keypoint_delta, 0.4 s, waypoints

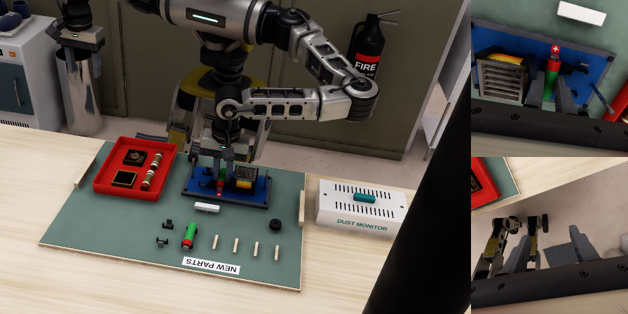R -352 590 1083, 0 100 0, -97 0 24, 60. L 28 725 846, 0 100 -1, -99 0 15, 17. Camera 1614, 5 62 79, 100 -8 0

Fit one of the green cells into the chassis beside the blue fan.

R500501499500499500500499500 L500505500506501500496501502
